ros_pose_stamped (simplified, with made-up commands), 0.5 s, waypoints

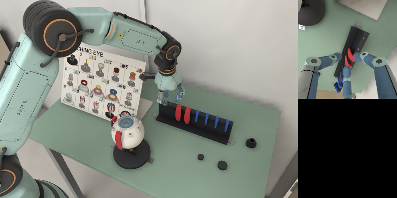R 507 -244 977, 11 1 -99, 98 -18 10, 31, tips 0 -24 147, 20 12 146, -20 11 147. Base. Camera -121 -520 1646, 62 36 -70, 45 -89 -6
pose: {position: {x: 0.5072, y: -0.2435, z: 0.9772}, orientation: {x: 0.767, y: 0.639, z: 0.043, w: 0.032}}
gripper: {position: 0.0306}
thumb: {thumb_x: 0.0000, thumb_y: -0.0236, thumb_z: 0.1467}
index: {index_x: 0.0199, index_y: 0.0117, index_z: 0.1463}
middle: {middle_x: -0.0204, middle_y: 0.0113, middle_z: 0.1467}
base: {forward: 0.0000, left: 0.0000, turn_left: 0.000}

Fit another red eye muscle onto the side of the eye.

pose: {position: {x: 0.5446, y: -0.2720, z: 0.9463}, orientation: {x: 0.709, y: 0.702, z: 0.046, w: 0.049}}
gripper: {position: 0.0305}
thumb: {thumb_x: 0.0000, thumb_y: -0.0228, thumb_z: 0.1466}
index: {index_x: 0.0203, index_y: 0.0115, index_z: 0.1463}
middle: {middle_x: -0.0205, middle_y: 0.0117, middle_z: 0.1467}
